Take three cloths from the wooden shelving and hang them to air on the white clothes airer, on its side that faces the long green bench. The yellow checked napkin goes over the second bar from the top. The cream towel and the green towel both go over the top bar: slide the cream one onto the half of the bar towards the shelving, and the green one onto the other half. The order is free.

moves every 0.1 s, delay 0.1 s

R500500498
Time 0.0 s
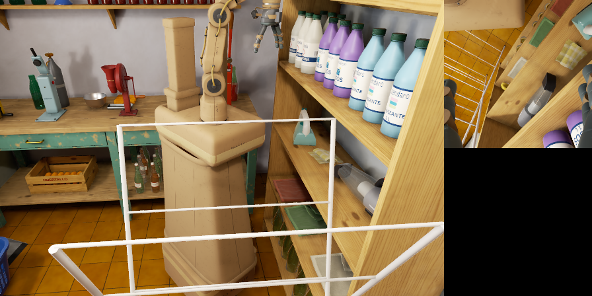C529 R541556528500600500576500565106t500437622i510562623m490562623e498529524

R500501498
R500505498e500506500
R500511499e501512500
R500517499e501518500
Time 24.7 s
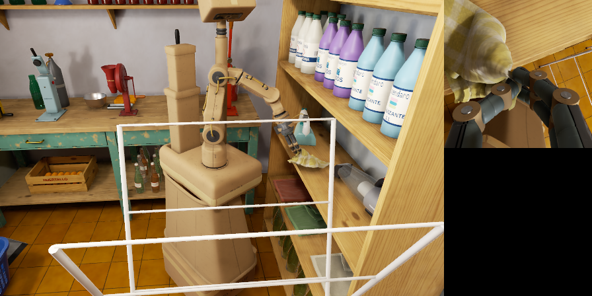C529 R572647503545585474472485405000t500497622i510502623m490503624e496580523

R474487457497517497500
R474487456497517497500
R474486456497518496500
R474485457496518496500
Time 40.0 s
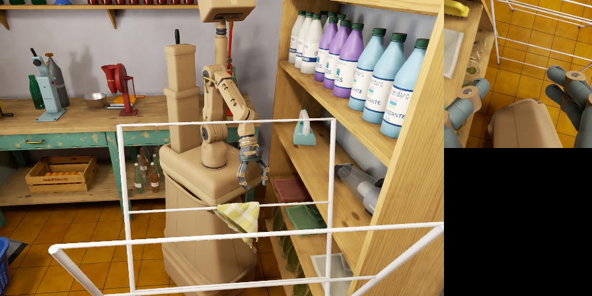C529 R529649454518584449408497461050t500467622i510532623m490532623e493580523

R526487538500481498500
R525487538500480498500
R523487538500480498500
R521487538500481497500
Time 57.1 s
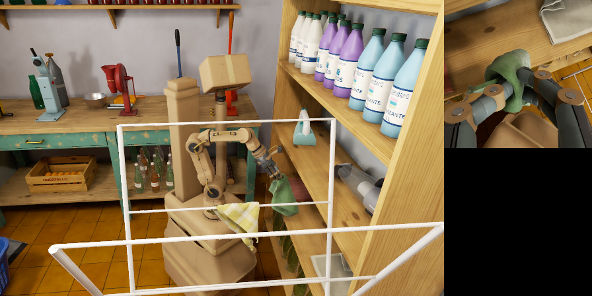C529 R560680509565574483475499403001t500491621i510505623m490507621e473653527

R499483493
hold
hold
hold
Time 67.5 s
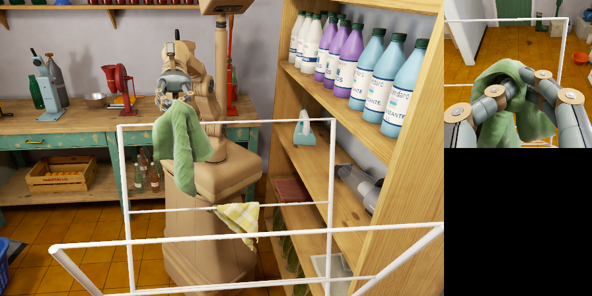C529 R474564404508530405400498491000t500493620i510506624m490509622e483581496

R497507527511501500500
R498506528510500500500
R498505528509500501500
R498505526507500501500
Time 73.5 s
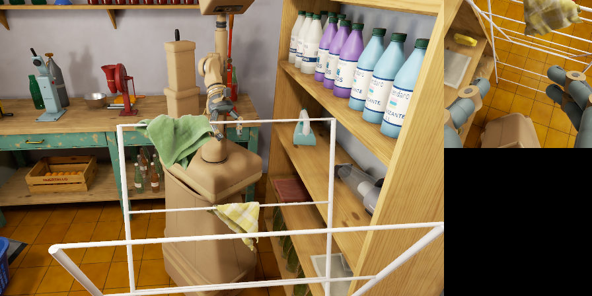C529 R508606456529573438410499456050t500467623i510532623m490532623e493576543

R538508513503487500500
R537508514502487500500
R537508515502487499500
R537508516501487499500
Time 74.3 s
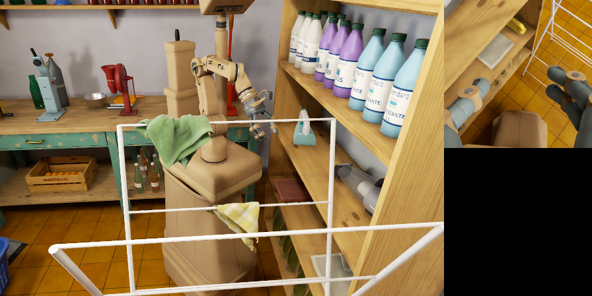C529 R540613471549575455432500426050t500467623i510532623m490532623e481576539

R532508526499487498500
R530507526499488498500
R527506526499489497500
R522506523500489497500
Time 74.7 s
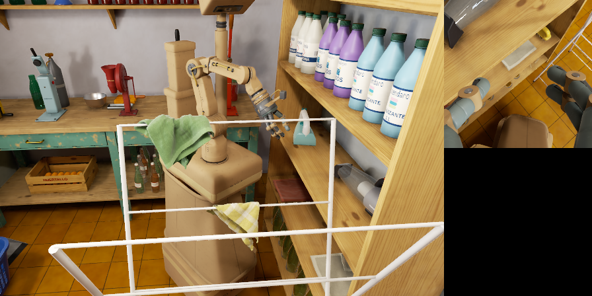C529 R554616482557573463447499415050t500467623i510532623m490532623e478576534

R517505518500491498500
R509502510
hold
hold
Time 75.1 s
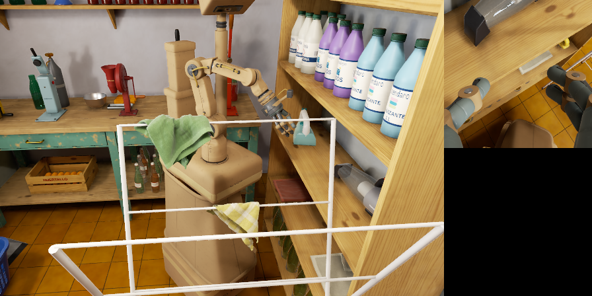C529 R561618491563571469457499410050t500467623i510532623m490532623e477576531

hold
hold
hold
R501501498
R501501497
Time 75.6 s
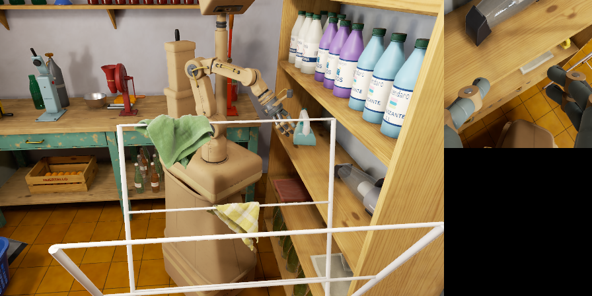C529 R561618491563571470457500410050t500467623i510532623m490532623e477576531

hold
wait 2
R500501499
R500505499e499504500
R499509499e499510500
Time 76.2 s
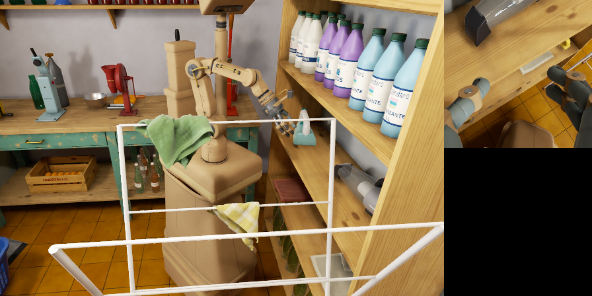C529 R562618491563571470457500410050t500467623i510532623m490532623e478575531

R499513498e499514500
R500517498e500517500
R500521499e500520500
R500524499e500521500
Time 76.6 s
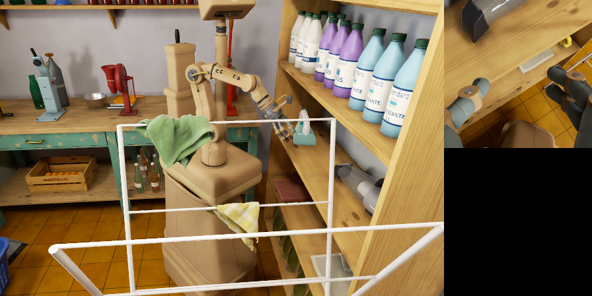C529 R561624490563571470457500410050t500467623i510532623m490532623e478581531

R500525498e500521500
R500524498e500521500
R500522499e500521500
R500520499e500521500
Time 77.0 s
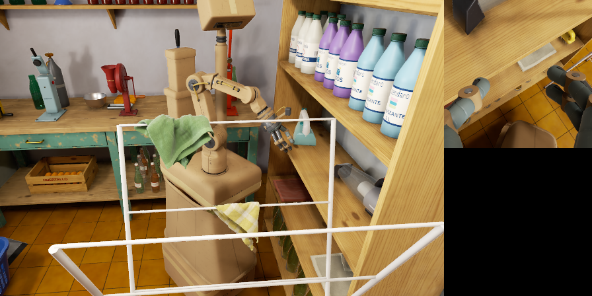C529 R561635490563571470457500410050t500467623i510532623m490532623e478590531

R500520499e500521500
R500521498e500521500
R500522498e500521500
R500520499e499521500
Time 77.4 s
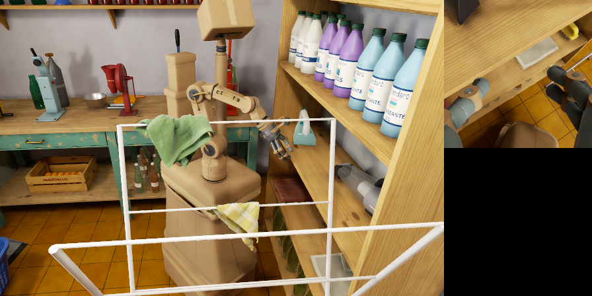C529 R562644490563571470457500410050t500467623i510532623m490532623e478600531

R500520499e499521500
R500522499e500521500
R499521499e500521500
R499521499e500521500
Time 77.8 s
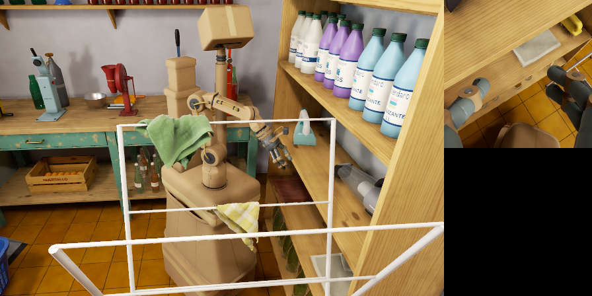C529 R562654491563571470457500410050t500467623i510532623m490532623e478609531

R500520498e500521500
R500521498e500521500
R500522499e500521500
R500521499e500521500
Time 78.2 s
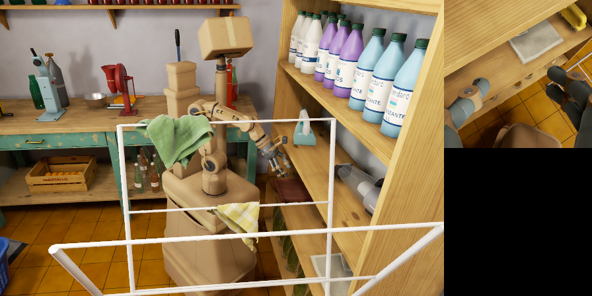C529 R561663490563571470457500410050t500467623i510532623m490532623e478618531

R500521499e500521500
R500520499e500521500
R500521499e500521500
R500521499e500521500
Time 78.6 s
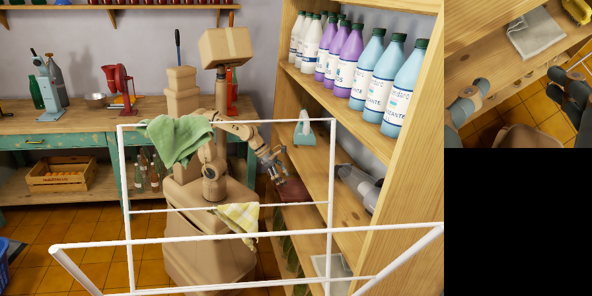C529 R561672491563571470457500410050t500467623i510532623m490532623e478628531

R500521499e500521500
R500521498e500521500
R500521498e500521500
R500519499e499521500
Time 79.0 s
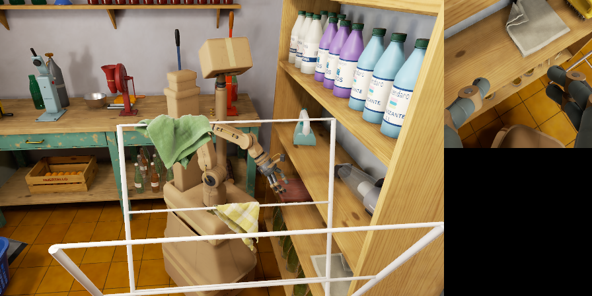C529 R562681490563571470457500410050t500467623i510532623m490532623e478637531

R500516499e499521500
R500513499e499518500
R500508499e499511500
R500504499
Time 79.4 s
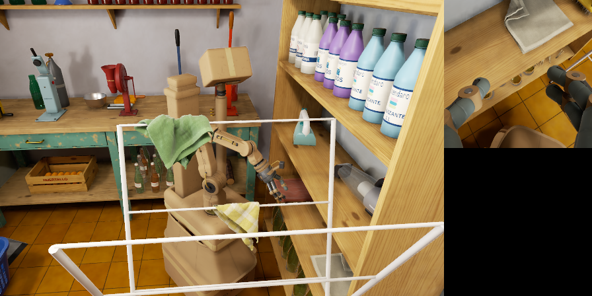C529 R562689490563571470457500410050t500467623i510532623m490532623e478646531

hold
hold
hold
R502512493500500502500t500502500i500498500m500498500
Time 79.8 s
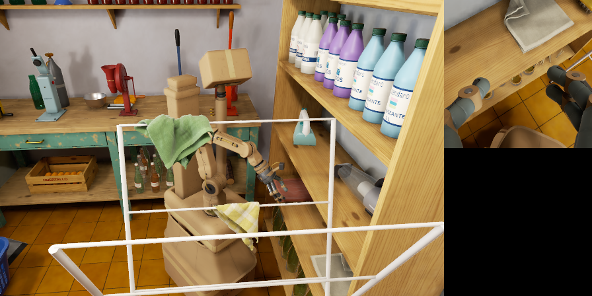C529 R562690490563571470457500410050t500467623i510532623m490532623e478647531

R505525487501500505500t500503500
R508534483501501507500t500511498i500492499m500492499
R509538481501501508500t500503500i500498500m500498500
R510540481502501508500t500499500
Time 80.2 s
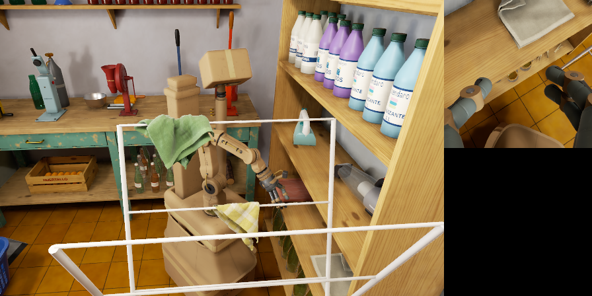C529 R564701485557576470456497410041t500473622i510528623m490528623e488645526

R511539481502500507500
R514537482501499507500
R518534483500499506500t500499500
R522531484500498505500
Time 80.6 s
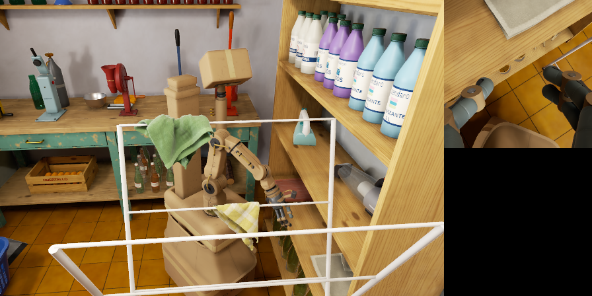C529 R570718477548583472457495410044t500470622i510529623m490529623e504646516

R525529485500497504500
R527529486499497503500
R528529487499497502500
R529528487499497502500
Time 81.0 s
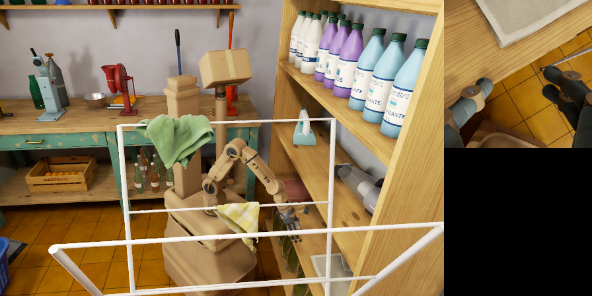C529 R579730472544586474461492408044t500470622i510529623m490529623e516651509

R529527488498497502500
R528525490498497501500
R526522492499498501500
R521517493500499502500
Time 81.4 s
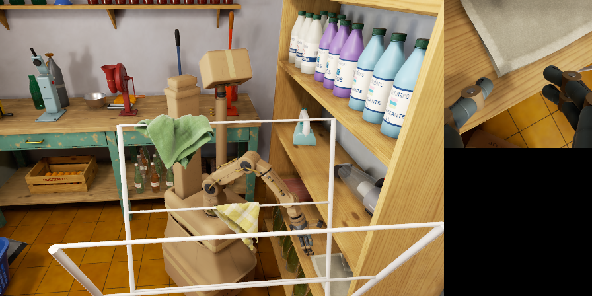C529 R592742467542587474465489407044t500470622i510529623m490529623e529663503

R517512494501499503500
R513508495502500503500
R510506497502500504500
R507504498502500503500
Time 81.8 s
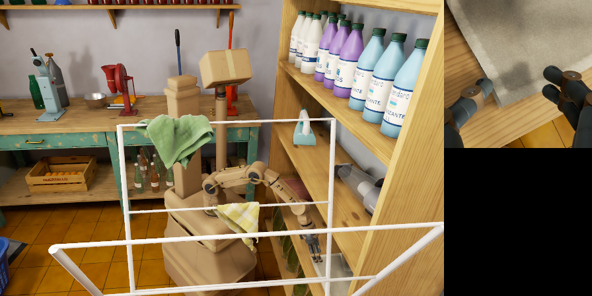C529 R599748465538589476467489406044t500470622i510529623m490529623e536672500

R505503498502500502500
hold
R501500499500500501500
R500500500
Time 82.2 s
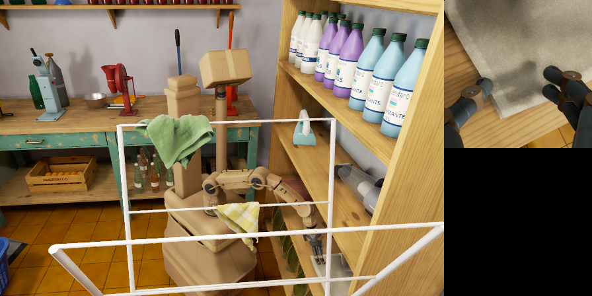C529 R602749464534591478467490406044t500470622i510529623m490529623e538677499

hold
hold
R499502499502501502500
R498504499503501504500
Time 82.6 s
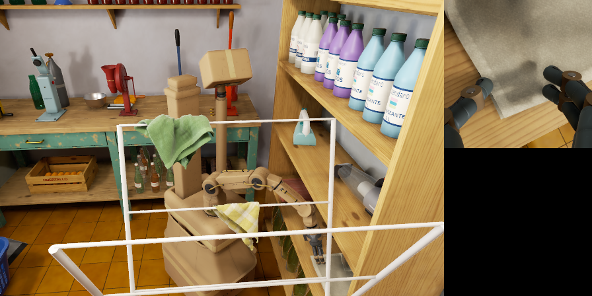C529 R602750464533592478467490406044t500470622i510529623m490529623e539678499

R497505499503501505500
R498504499503501505500
R498505499504501505500
R498505500
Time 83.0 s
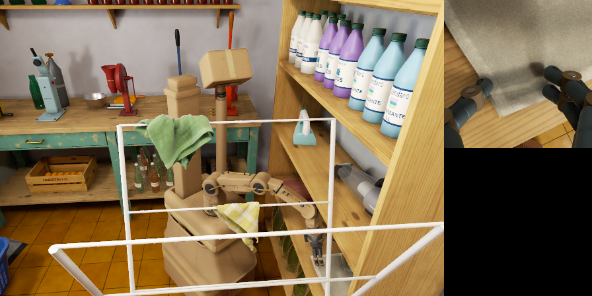C529 R601752464526595482466492406044t500470622i510529623m490529623e540683498

R499505500501500501500
R499506500
R499506500
R500500500
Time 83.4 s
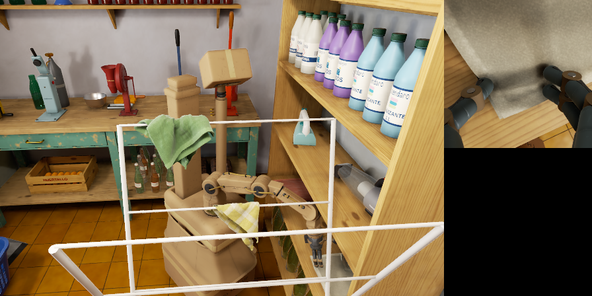C529 R600753464524596484466493406044t500471622i510529623m490529623e541686497

hold
R500501499
hold
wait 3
R499502500t500502500i500497500m500497500
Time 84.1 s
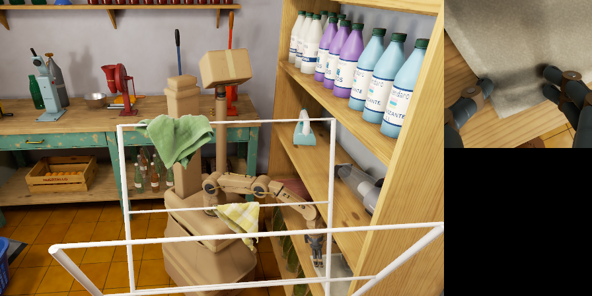C529 R601753464524596484466493406044t500471622i510529623m490529623e541686497

Rt500505500i500495500m500495500
hold
Rt500505500i500495500m500495500
Rt500505500i500495500m500495500
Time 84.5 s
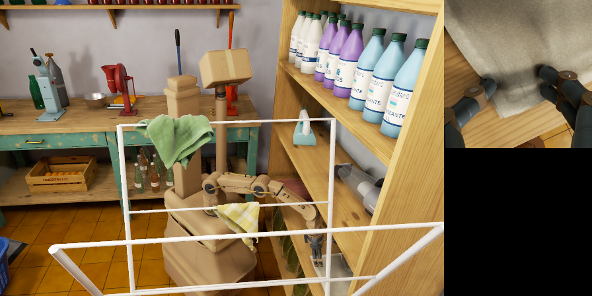C529 R600753464524596484466493406037t500474622i510525623m490526623e541686497

Rt500505500i500495500m500495500
Rt500505500i500495500m500495500
Rt500505500i500495500m500495500
Rt500505500i500495500m500495500
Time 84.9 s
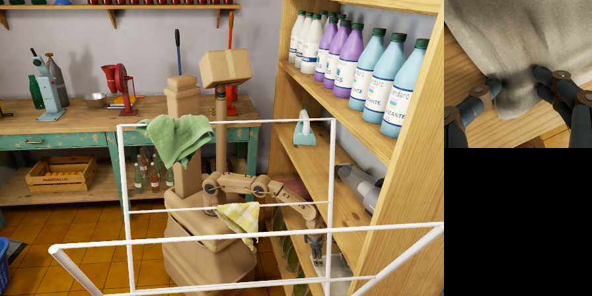C529 R600753464524596484466493406028t500479622i510519623m490523623e541686497

Rt500505500i500495500m500495500
Rt500505500i500495500m500494500
Rt500504500i500495500
Rt500504500i500495500m500494500
